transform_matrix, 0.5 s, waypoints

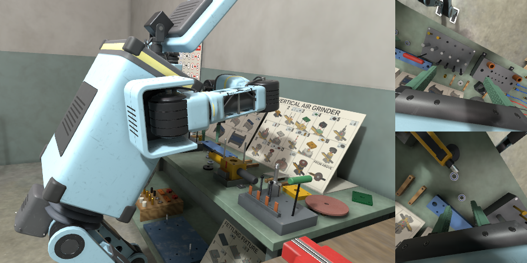R 410 97 88, 1 -1 -100, -87 50 -1, 45. L 345 386 256, 0 0 -100, -21 98 0, 110. Base. Camera -225 -911 407, 48 84 -24, 88 -48 7
right matrix: -0.500 -0.866 0.009 0.410 -0.866 0.500 -0.005 0.097 0.000 -0.010 -1.000 0.088; gripper: 0.045
left matrix: -0.977 -0.213 0.000 0.345 -0.213 0.977 0.001 0.386 -0.001 0.001 -1.000 0.256; gripper: 0.110
base: 0.000 0.000 0.000

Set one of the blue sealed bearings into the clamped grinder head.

right matrix: -0.500 -0.866 0.007 0.410 -0.866 0.499 -0.013 0.099 0.008 -0.013 -1.000 0.009
